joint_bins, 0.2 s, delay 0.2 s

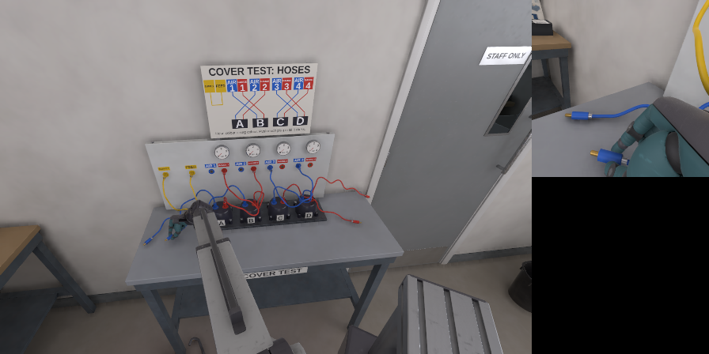R joints 42 77 166 45 -52 -28, 667 -364 884, 21 44 -87, 91 -41 1, 0, tips 16 39 122, 18 61 122, 7 32 71, -8 29 64, -17 31 57. Torso joints 699. Base. Head -64 35. Camera -8 90 1696, 35 -74 -58, -90 -43 0

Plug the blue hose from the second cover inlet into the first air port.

128 128 128 128 128 128 0 128 128 128 128 128 128 128 128 128 128 128 128 128 128 128 128 128 128 128 128 128
